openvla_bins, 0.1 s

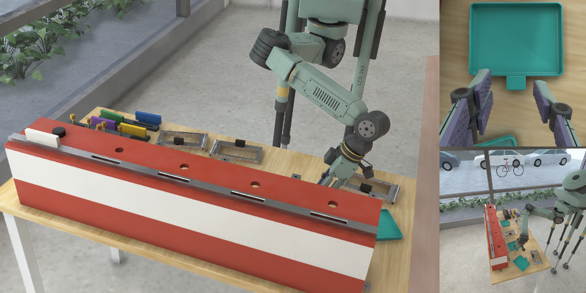R 269 125 1336, -42 71 57, 19 -54 82, 46. Base. Camera 1679, 2 -83 -56

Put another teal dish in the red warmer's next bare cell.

128 128 128 128 128 128 98 128 128 128
